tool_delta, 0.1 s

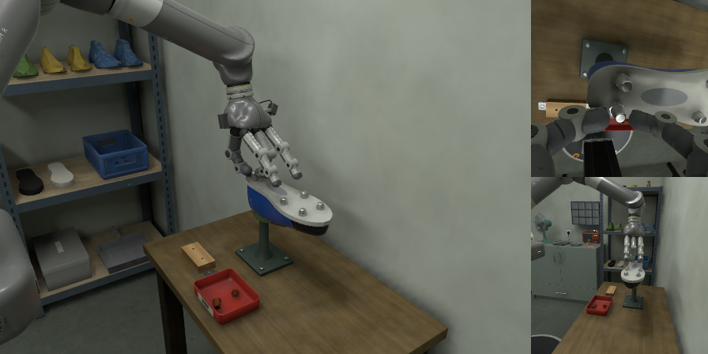R -25 414 921, 16 97 -20, 64 -26 -73, 19, tips 0 -22 158, 30 111 167, 0 20 160, -30 111 167. Camera 644, 0 41 91, 100 0 0

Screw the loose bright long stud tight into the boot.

R501500500499514450501t500500500i500511492m500500500r500511491
